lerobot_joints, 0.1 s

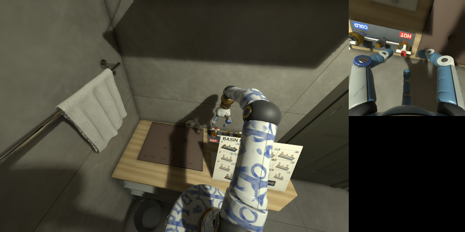R joints 12 47 15 72 -12 63 -68, 629 -35 201, -1 1 -100, 32 95 1, 59, tips 0 -42 147, 31 17 147, -30 18 147. Torso joints 526. Base. Camera 20 165 833, 70 13 -71, 18 -98 0
{"j1.pos": 12.2, "j2.pos": 47.1, "j3.pos": 14.7, "j4.pos": 71.6, "j5.pos": -11.6, "j6.pos": 63.0, "j7.pos": -68.2, "grip.pos": 41, "thumb_x.pos": 0.0, "thumb_y.pos": -42.1, "thumb_z.pos": 146.6, "index_x.pos": 30.9, "index_y.pos": 17.5, "index_z.pos": 146.7, "middle_x.pos": -30.1, "middle_y.pos": 17.6, "middle_z.pos": 146.7, "t1.pos": 525.6, "forward.pos": 0.0, "left.pos": 0.0, "turn_left.pos": 0.0}

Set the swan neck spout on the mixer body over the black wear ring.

{"j1.pos": 11.1, "j2.pos": 48.1, "j3.pos": 15.5, "j4.pos": 70.5, "j5.pos": -12.5, "j6.pos": 63.5, "j7.pos": -70.3, "grip.pos": 37, "thumb_x.pos": 0.0, "thumb_y.pos": -37.1, "thumb_z.pos": 146.5, "index_x.pos": 26.8, "index_y.pos": 15.4, "index_z.pos": 146.2, "middle_x.pos": -26.6, "middle_y.pos": 15.5, "middle_z.pos": 146.2, "t1.pos": 525.6, "forward.pos": 0.0, "left.pos": 0.0, "turn_left.pos": 0.0}
